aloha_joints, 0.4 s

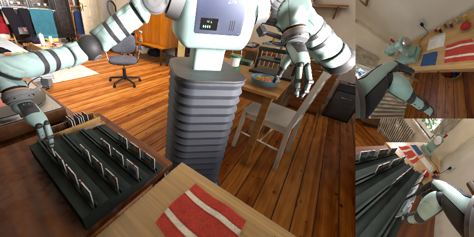R joints 3 52 17 70 111 -93 -44, 371 -550 876, 0 0 -100, 73 69 0, 30, tips 12 10 104, 13 69 105, 5 37 56. L joints 49 40 -42 136 94 -147 131, 389 113 1060, 0 0 -100, -100 0 0, 81, tips 13 10 103, 18 -89 104, 3 -90 105. Torso joints 329. Base. Camera 807 -256 1217, -84 15 -52, 13 99 7
[0.856, 0.695, -0.725, 2.369, 1.636, -2.561, 2.292, 1.00, 0.013, 0.010, 0.103, 0.018, -0.089, 0.104, 0.003, -0.090, 0.105, 0.055, 0.911, 0.297, 1.221, 1.943, -1.619, -0.776, 0.37, 0.012, 0.010, 0.104, 0.013, 0.069, 0.105, 0.005, 0.037, 0.056, 0.329, 0.000, 0.000, 0.000]

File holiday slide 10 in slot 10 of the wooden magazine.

[0.858, 0.697, -0.725, 2.371, 1.640, -2.563, 2.296, 1.00, 0.013, 0.010, 0.103, 0.018, -0.089, 0.104, 0.003, -0.090, 0.105, -0.188, 0.831, 0.442, 1.530, 1.708, -1.355, -0.430, 0.18, 0.013, 0.019, 0.104, 0.014, 0.061, 0.104, 0.005, 0.037, 0.054, 0.328, 0.000, 0.000, 0.000]
